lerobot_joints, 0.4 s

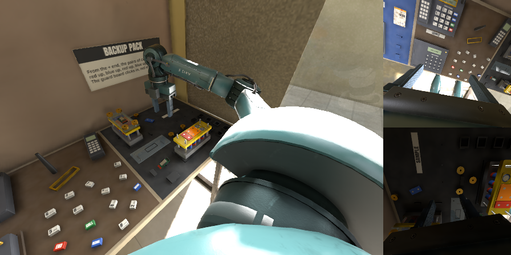R joints 69 61 -53 87 -101 108 -76, 482 -405 105, -1 1 -100, -99 -14 0, 58. L joints 126 25 -103 82 -58 97 -124, 467 105 283, 0 0 -100, 0 -100 0, 110. Torso joints 261. Base. Head -53 39. Camera 81 -68 438, 47 -62 -63, -80 -61 0
{"right_j1.pos": 69.0, "right_j2.pos": 60.9, "right_j3.pos": -53.0, "right_j4.pos": 87.0, "right_j5.pos": -101.0, "right_j6.pos": 107.7, "right_j7.pos": -76.5, "right_grip.pos": 52, "left_j1.pos": 126.1, "left_j2.pos": 24.6, "left_j3.pos": -103.0, "left_j4.pos": 82.2, "left_j5.pos": -58.2, "left_j6.pos": 97.4, "left_j7.pos": -124.0, "left_grip.pos": 100, "t1.pos": 261.1, "forward.pos": 0.0, "left.pos": 0.0, "turn_left.pos": 0.0, "pan.pos": -52.8, "tilt.pos": 39.3}

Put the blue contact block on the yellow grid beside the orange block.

{"right_j1.pos": 75.6, "right_j2.pos": 44.4, "right_j3.pos": -60.5, "right_j4.pos": 57.2, "right_j5.pos": -109.1, "right_j6.pos": 100.1, "right_j7.pos": -97.9, "right_grip.pos": 52, "left_j1.pos": 126.0, "left_j2.pos": 24.7, "left_j3.pos": -103.0, "left_j4.pos": 82.3, "left_j5.pos": -58.2, "left_j6.pos": 97.3, "left_j7.pos": -124.0, "left_grip.pos": 100, "t1.pos": 262.2, "forward.pos": 0.2, "left.pos": 0.0, "turn_left.pos": 0.0, "pan.pos": -52.8, "tilt.pos": 39.3}
